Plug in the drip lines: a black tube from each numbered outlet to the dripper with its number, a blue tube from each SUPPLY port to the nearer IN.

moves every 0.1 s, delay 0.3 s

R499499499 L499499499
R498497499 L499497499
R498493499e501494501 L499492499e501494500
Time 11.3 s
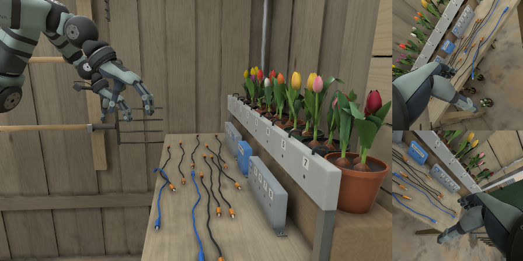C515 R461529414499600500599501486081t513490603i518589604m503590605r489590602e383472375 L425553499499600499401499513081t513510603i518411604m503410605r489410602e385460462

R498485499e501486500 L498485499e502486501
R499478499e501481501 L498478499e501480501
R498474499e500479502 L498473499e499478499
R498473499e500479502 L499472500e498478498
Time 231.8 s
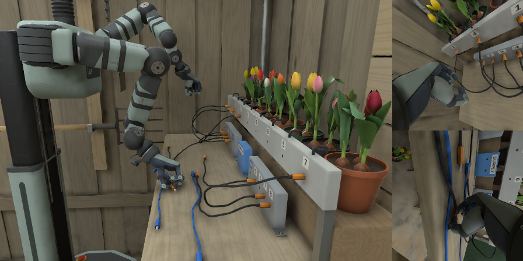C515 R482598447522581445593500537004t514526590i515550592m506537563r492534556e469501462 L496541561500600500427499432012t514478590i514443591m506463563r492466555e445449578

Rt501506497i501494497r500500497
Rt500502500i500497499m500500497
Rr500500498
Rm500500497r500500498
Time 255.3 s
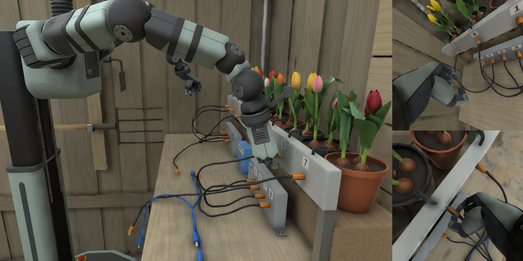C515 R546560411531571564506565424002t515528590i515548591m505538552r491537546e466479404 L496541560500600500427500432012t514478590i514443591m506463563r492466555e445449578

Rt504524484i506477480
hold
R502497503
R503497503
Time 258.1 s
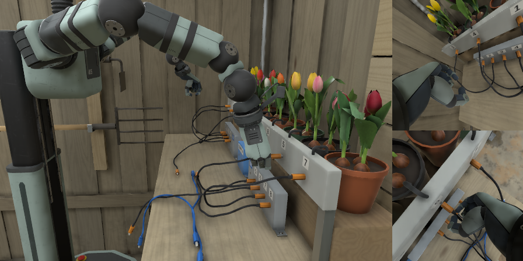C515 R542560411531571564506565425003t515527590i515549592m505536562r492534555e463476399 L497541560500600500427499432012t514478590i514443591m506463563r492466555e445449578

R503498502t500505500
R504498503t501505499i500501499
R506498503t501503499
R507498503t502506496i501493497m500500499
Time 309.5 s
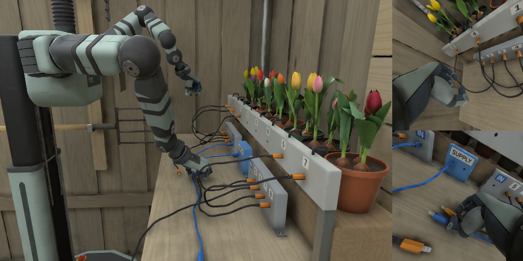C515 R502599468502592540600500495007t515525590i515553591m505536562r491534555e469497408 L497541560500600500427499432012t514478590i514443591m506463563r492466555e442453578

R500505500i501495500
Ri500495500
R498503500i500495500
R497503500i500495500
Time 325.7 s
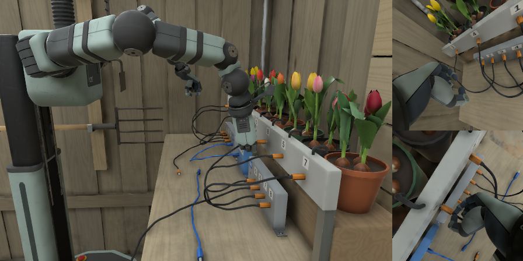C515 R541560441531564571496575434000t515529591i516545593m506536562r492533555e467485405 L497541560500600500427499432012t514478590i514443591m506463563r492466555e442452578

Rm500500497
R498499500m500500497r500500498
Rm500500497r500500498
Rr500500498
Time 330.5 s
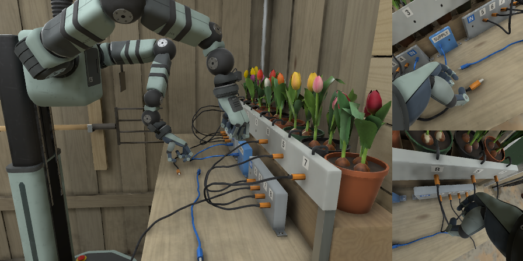C515 R524551433480590538562542433012t514522590i514557591m505536562r492534555e462468405 L484591484505591460401500487012t514478590i514443591m506463563r492466555e468490536

R488491498494484494500
R489492499494483494500
R488492499494483494500
R488492499495484493500
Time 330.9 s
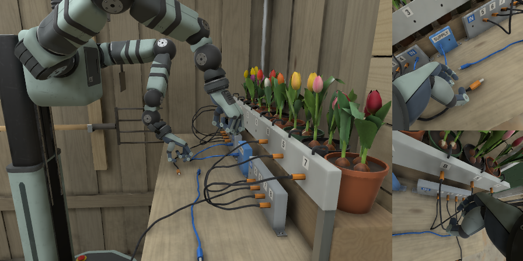C515 R519548431479595523579530447012t514522590i514557591m505536562r492534555e457464401 L484591484505591460401500487012t514478590i514443591m506463563r492466555e468490536

R488492499496483493500
R489492499496483493500
R488492498496484493500
R488492498497484492500
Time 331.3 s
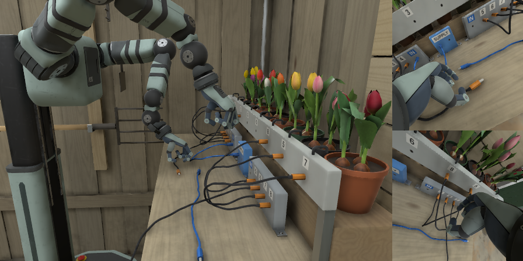C515 R514545430484598511592519467012t514522590i514557591m505536562r492534555e451461396 L484591484505591460401500487012t514478590i514443591m506463563r492466555e468490536

R489493499497485493500
R491494499498487494500
R493495500499491496500
R495497500499495497500
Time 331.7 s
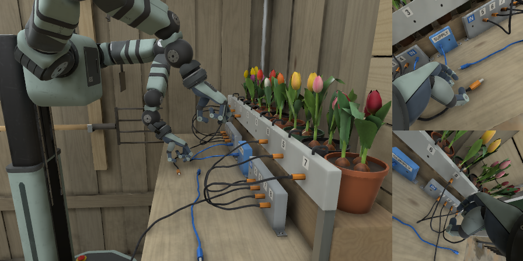C515 R510542428493600503599507490012t514522590i514557591m505536562r492534555e444461388 L484591484505591460401500487012t514478590i514443591m506463563r492466555e468490536

hold
R499499501500499500500
hold
hold
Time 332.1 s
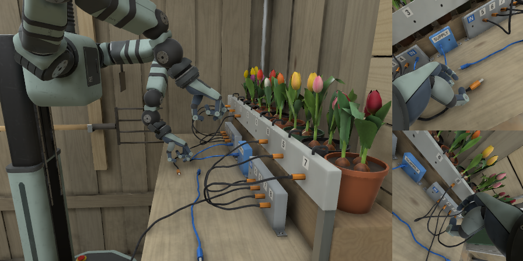C515 R508540428500600500600500505012t514522590i514557591m505536562r492534555e439463382 L484591484505591460401500487012t514478590i514443591m506463563r492466555e468490536

hold
hold
R498499502
L499499502
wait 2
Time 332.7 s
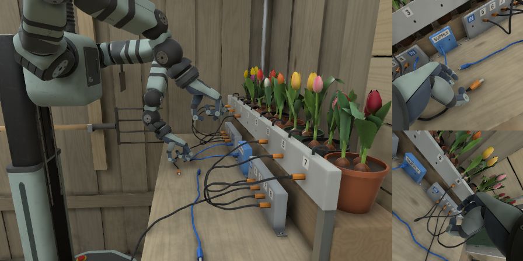C515 R508540428500600500600500506012t514522590i514557591m505536562r492534555e438463382 L484591484505591460401500487012t514478590i514443591m506463563r492466555e468490537

hold
L498505494500499500500
L498510488500497500500
L498512486499496500500
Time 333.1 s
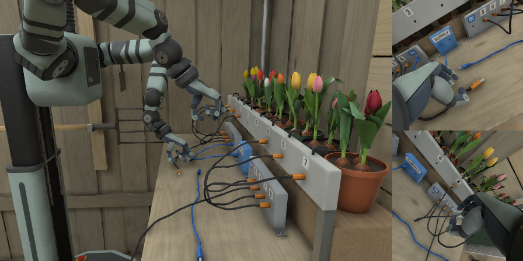C515 R508540428500600500600500505012t514522590i514557591m505536562r492534555e438463382 L484591485505591460401500487012t514478590i514443591m506463563r492466555e468490537

L498511489
L498511495500499500500
L499510499i500501500
L499507501t501496500i501505500
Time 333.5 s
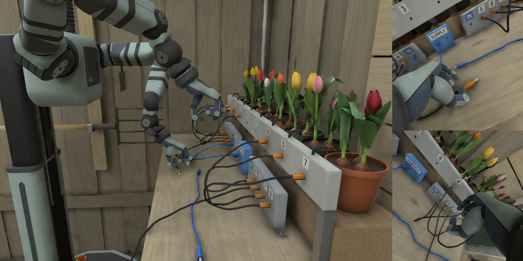C515 R508540428500600500600500505012t514522590i514557591m505536562r492534555e438463382 L484595481506591460401499483012t514478590i514443591m506463563r492466555e468495533

L499504501
Li500505500
Lt500498500i500505500
hold
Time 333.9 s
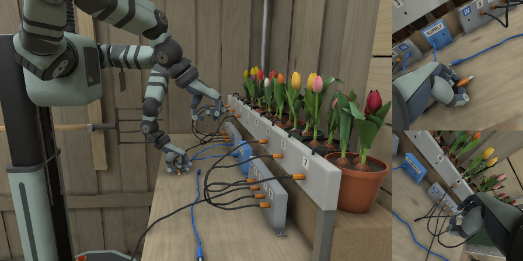C515 R508540428500600500600500505012t514522590i514557591m505536562r492534555e438463382 L484599479507591460402499482011t514477590i514444591m506463563r492466555e468499531

Lt499498500i500504500
Lt499501500i500501500
Lt500497499i501503498m500500499r500500499
Lt500493497i501507496m500500497r500500498
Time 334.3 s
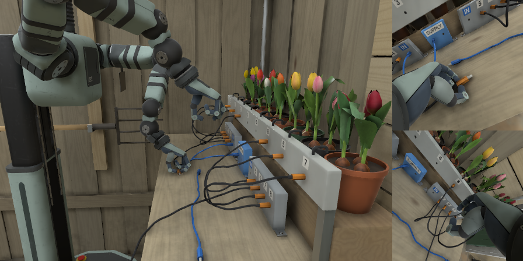C515 R508540428500600500600500505012t514522590i514557591m505536562r492534555e438463382 L484599479507591460402499482005t515474590i515450591m506463563r492466555e468499531

Lt501490496i502509495r500500497
Lm500500497
Lt501490496i502509496m500500497r500500498
Lr500500498
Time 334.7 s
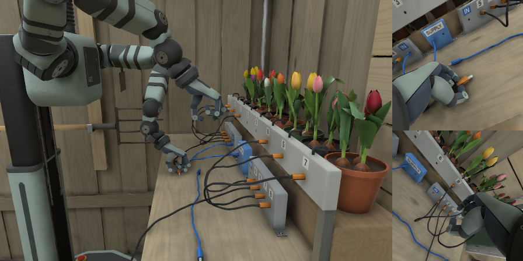C515 R508540428500600500600500505012t514522590i514557591m505536562r492534555e438463382 L484599479507591460402499482003t515473589i515452591m506463561r492466554e468499531

Lt501489496i500510495m500500497r500500498
Lr500500498
L499498501t502483491i500515490m500500497r500499498
L499492501500499501500t504475484i501521482
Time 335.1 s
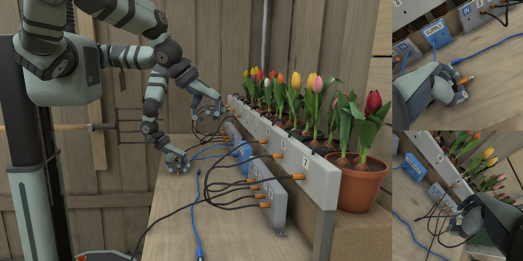C515 R508540428500600500600500505012t514522590i514557591m505536562r492534555e438463382 L483599479507591460402499482002t515473589i519453591m506463558r492466551e468499531

L499486500499496503500t504477484i502521483m500499498r500499498
L498481501499492505500t504480488i503518488m500499498
L500476502499488507500t504484492i503515492m500500498r500499498
L502474503498485509500t503488494i502512494m500499498
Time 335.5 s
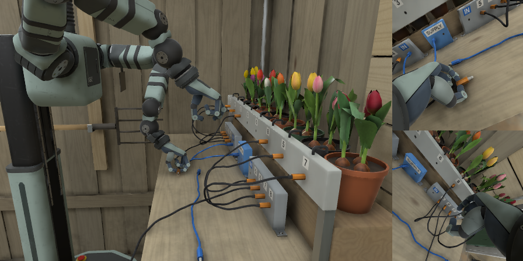C515 R508540428500600500600500505012t514522590i514557591m505536562r492534555e438463382 L484598479506591460402499482001t514472590i516453591m506463554r492466549e468498531

L505472504497484510500r500499499
L510469507497484510500i503513492
L512468509497484509500e499481516
L513469509496484509500m500501501e499484517
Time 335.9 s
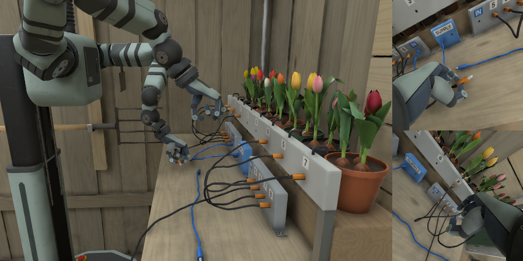C515 R508540428500600500600500505012t514522590i514557591m505536562r492534555e438463382 L484589479503591459407488466002t515472590i515453592m506462552r492464547e468494534

L513471509495484509500
L513471509494484508500
L513471509493484508500
L515469511493484507500
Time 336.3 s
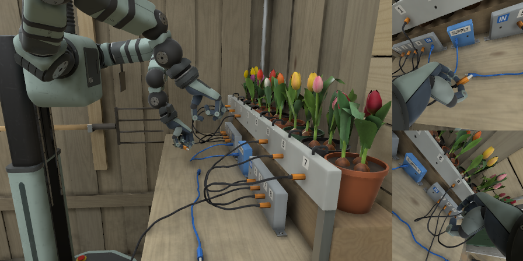C515 R508540428500600500600500505012t514522590i514557591m505536562r492534555e438464382 L489576482501589455420474446002t516472590i515453592m506462552r492464546e468486540

L517470511492485507500
L517474511492485506500
L517480511492484506500
L516485511491484505500
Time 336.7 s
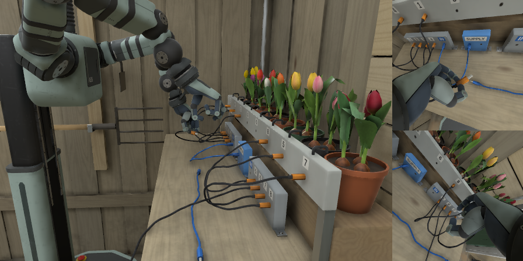C515 R508540428500600500600500505012t514522590i514557591m505536562r492534555e438463382 L496563486503585447439459432002t516472590i515453592m506462552r492464546e466479547

L516490510491484504500
L516495510490484504500
L519500511490484503500
L523505512490484502500
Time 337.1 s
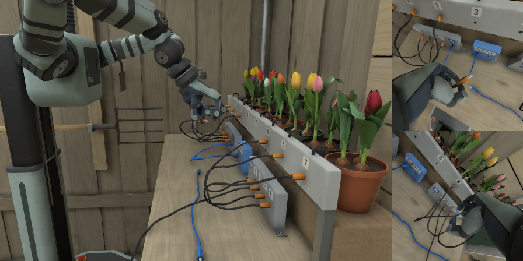C515 R508540428500600500600500505012t514522590i514557591m505536562r492534555e438463382 L504554490509578438460446426002t516472590i515453592m506462552r492464546e465477553

L526508511490484502500
L526510510490484501500e503521505
L525509508490485500500
L524509506490485499500t502485492i504515489
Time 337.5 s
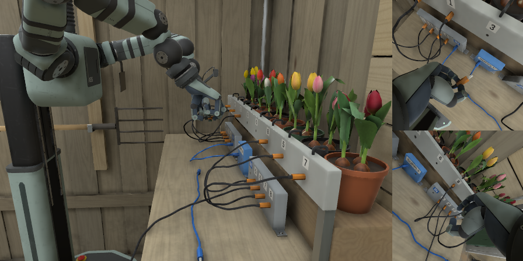C515 R508540428500600500600500505012t514522590i514557591m505536562r492534555e438463382 L513554494521569431480434428002t516472590i515453592m506462552r492464546e465480558

L520507504491487499500t501488494i503513491
L514505502494490499500t501488495
L508502501496494499500
L503500500
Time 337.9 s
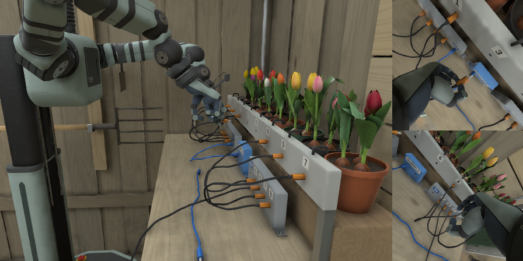C515 R508540428500600500600500505012t514522590i514557591m505536562r492534555e438464382 L525558497537559428497423436002t516472590i515453592m506462552r492464546e466488560

hold
L499500500500500500500
L499500501
hold
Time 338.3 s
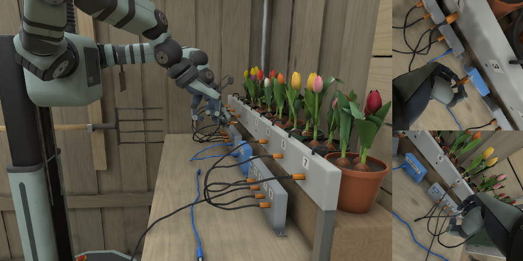C515 R508540428500600500600500505012t514522590i514557591m505536562r492534555e438464382 L530559498544554428503419441002t515472590i515453592m506462552r492464546e466491560

hold
L508499503500500501500
L517499504500500503500
L518499503500500503500
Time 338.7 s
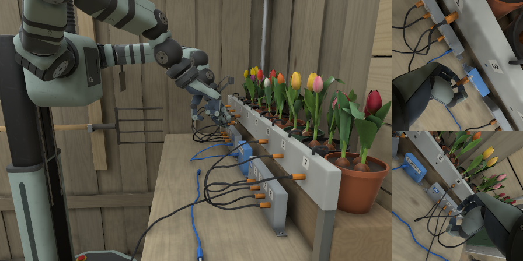C515 R508540428500600500600500505012t514522590i514557591m505536562r492534555e438464382 L530559497544554428503419441002t515472590i515453592m506462552r492464546e466491560

L514499502500500502500
L510499502
L507498502
L506498502
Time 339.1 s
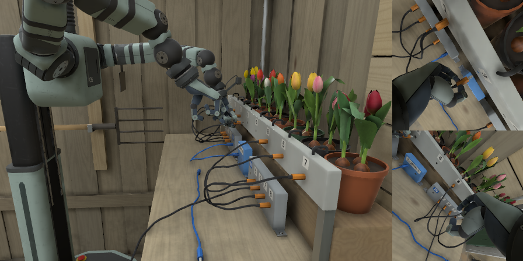C515 R508540428500600500600500505012t514522590i514557591m505536562r492534555e438464382 L537560498542556429506420441002t515472590i515453592m506462552r492464546e467491555

L506498502
L506498502
L507498502t503484492i503515490
Lt504482490i504517488
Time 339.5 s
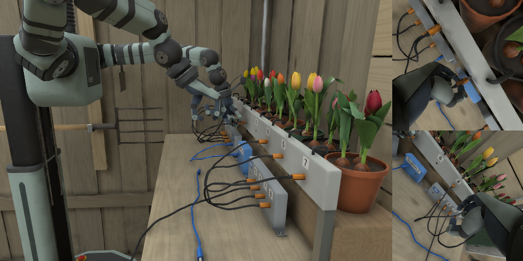C515 R508540428500600500600500505012t514522590i514557591m505536562r492534555e438464382 L540559499542556428506420441002t515472590i515453591m506462552r492464546e468491550

Lt505480488i505519486
Lt505478486i505521483
Lt505476484i506522481
Lt505475483i506523480
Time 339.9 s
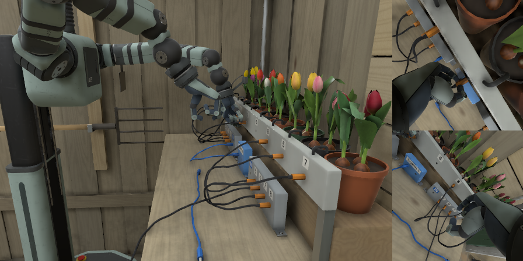C515 R507540428500600500600500505012t514522590i514557591m505536562r492534555e438464382 L541559499542556429507420441002t514472590i515453591m506462552r492464546e468491548

L501499501t506475483
L499499500t505480488i505519486
L499499500499499500500t501493497i501508496
L499499500t499500500i500501500
L498499501500500500500t499501500i500499500
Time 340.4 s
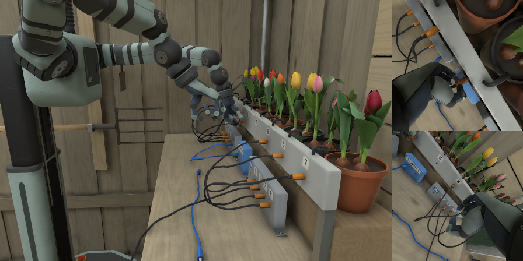C515 R508540428500600500600500505012t514522590i514557591m505536562r492534555e438464382 L541559499542556429506420441001t514471590i515453591m506462552r492464546e468491548

hold
L494499501t500501499i500500499
L490499500t500503499i500498499
L488499501t500506501i499494499m500501503r500501503
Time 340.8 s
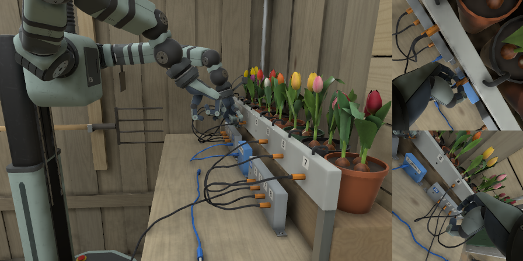C515 R508540428500600500600500505012t514522590i514557591m505536562r492534555e438464382 L541559499542556429507419441004t513473590i515451592m506462552r492464546e468491549

L489498501t500504501i499493500m500501505r500501504
L493498501t501501500i500496500m500500506r500500505
Lt501498500m500500505r500501505
Li500501500m500500505r500501504
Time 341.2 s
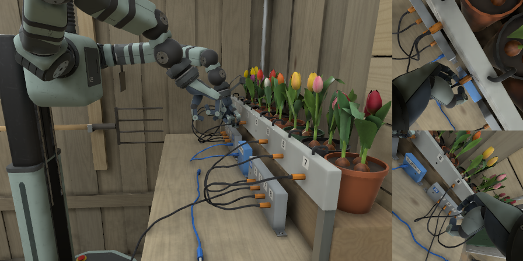C515 R508540428500600500600500505012t514522590i514557591m505536562r492534555e438464382 L539559498542556429507420441008t513476590i515448591m506463553r492464547e468490552

Lr500501503
L498500501r500501502
Lt500496500i500504500
L498500500r500500501
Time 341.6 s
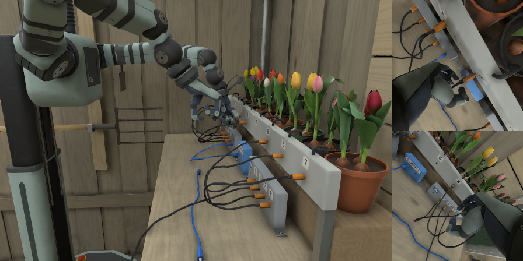C515 R508540428500600500600500505012t514522590i514557591m505536562r492534555e438464382 L537559498542556429507419441011t514477590i515444591m506463560r492466553e468490553

Li500505500
Lt500498500i500505500
Lt500498500i500505500
Li500505500
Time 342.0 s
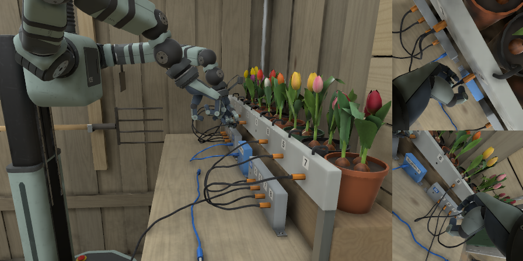C515 R508540428500600500600500505012t514522590i514557591m505536562r492534555e438464382 L537559498542556429507419441006t514474590i515447591m506463562r492467555e468490553

L500499501t500497500i500505500
Lt500496500i501505500
L502499501t500499500i501505499
L504499501t501501500i501503499
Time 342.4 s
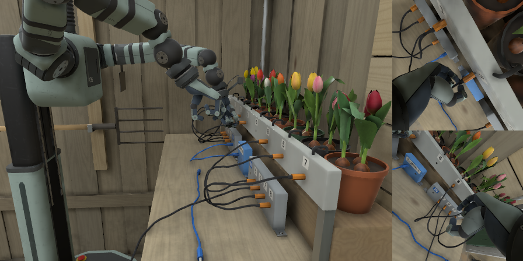C515 R508540428500600500600500505012t514522590i514557591m505536562r492534555e438464382 L537559498542556429507420441000t514471591i515453592m506463562r492466556e468490553

L506498501t502493496i502508495m500500499r500500499
L507497502t503485492i503513490m500500497r500500497
L509496503t504480487i502518485
L512495504t503481489i501517487m500500497r500500498
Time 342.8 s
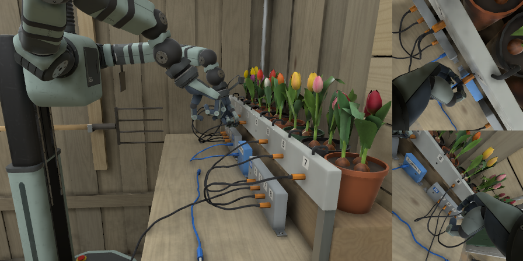C515 R508540428500600500600500505012t514522590i514557591m505536562r492534555e438464382 L538559498542556429507420441000t513471591i516455593m506463562r492466556e468491552

L513496503m500500497r500500498
L515496504r500500498
L517496505m500500497r500500498
L518496504r500500498
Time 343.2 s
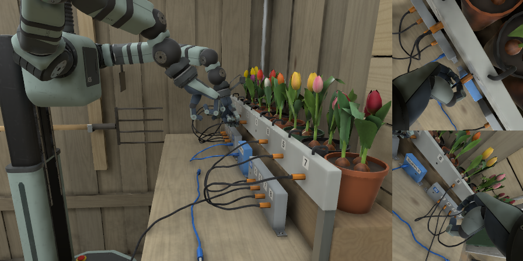C515 R507540428500600500600500505012t514522590i514557591m505536562r492534555e438464382 L539559498541556428507420441000t514469589i516456591m506463559r492466553e468491549

L516494504
Lm500500498r500500498
hold
hold
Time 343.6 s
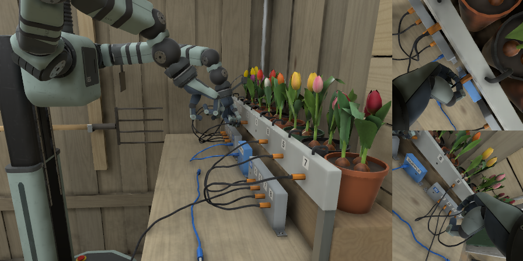C515 R507540428500600500600500506012t514522590i514557591m505536562r492534555e439464382 L540559498540557428508420441000t513468589i516454592m506463555r492466550e468491546

R502507512502501500500 L513495504t504486491i504517489r500499500
R500513525505502501500 L511496503t503495496i502507495m500500503r500500503
R499519538507503501500e522503516 L508497503t501506501i499494499m499500507r500500506
R497523544508504500500e527506521 L505497503t502511502i499490500m499500507r500500506
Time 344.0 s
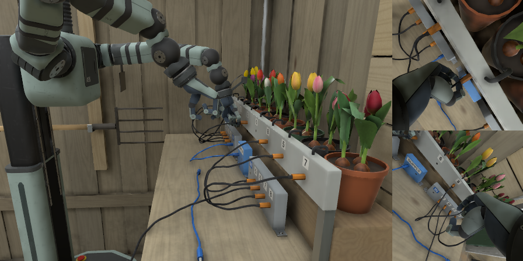C515 R507540428501600500600499505012t514522590i514557591m505536562r492534555e439464382 L540559498541557428508420441000t513467589i516454592m506463553r492466548e468491546

R495531544509505500500 L500498502t502512503i498490500m500500505r500500504
R493536540510505500500 L492499500t501508501m500500502
R492541532511504500500 L488496502t500502500i500498500m500500502
R493546526510504499500 L486494505i500501500
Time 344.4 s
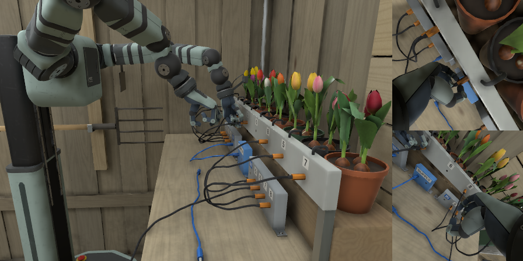C515 R506549444500599510600500500012t514522590i514557591m505536562r492534555e447464389 L542559499543556429507419441007t514474590i515446591m505464560r492466554e468491548

R496549522509504499500 L485492509
R497549523509504499500e520543512 L485492511501502501500
R497547525509504499500e517545513 L483493510503506502500
R496542526510505499500 L482494506506510503500
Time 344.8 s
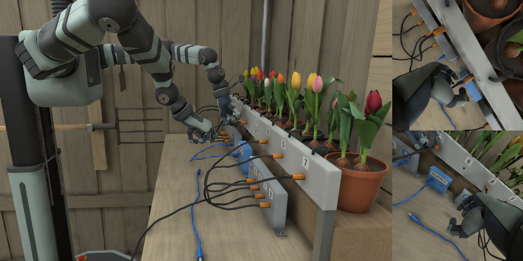C515 R504568458501597525600500493012t514522590i514557591m505536562r492534555e459474397 L538557500542556429507419441013t514478591i514442591m505464562r492466555e468490553

R496530524508504499500 L480494505509513504500
R496518519505502499500 L479494504510515504500
R498508511503501499500 L479494506511516504500
R499503504 L481494510511516503500
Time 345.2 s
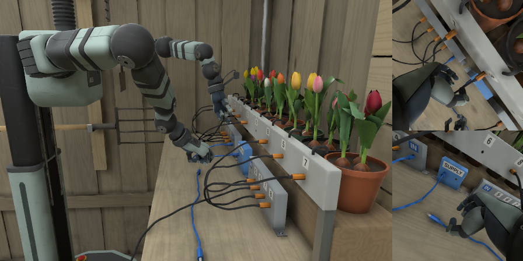C515 R503588469504593537599501487012t514522590i514557591m505536562r492534555e466492403 L531555503533561428503423436013t514478591i514443591m505464563r492466555e466486558

R499500501 L484493513511515503500
L485492516511515502500e497483495
L486492519511516501500e495480498
L488492522511516500500e493478499
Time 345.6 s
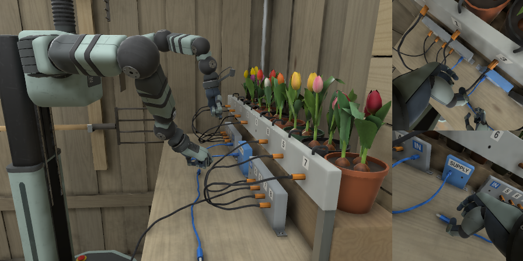C515 R502591473506591540599500485012t514522590i514557591m505536562r492534555e468498406 L522553507513574434490434425013t514478591i514443591m505464563r492466555e465480557

L489492522511515500500
L489492521511515499500
L489492521511515499500
L489492521511515498500
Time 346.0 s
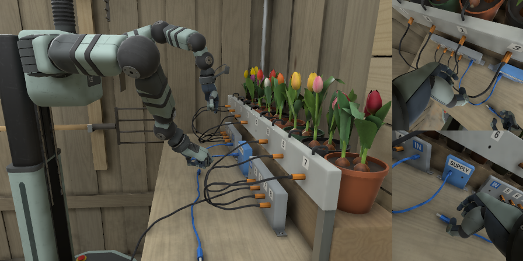C515 R502591473506591540599500485012t514522590i514557591m505536562r492534555e468497407 L517550515498584445472447420013t514478591i514443591m505464563r492466555e463471557

L489492521511515497500
L488492521511516497500
L488492521511516496500
L489492521510515495500
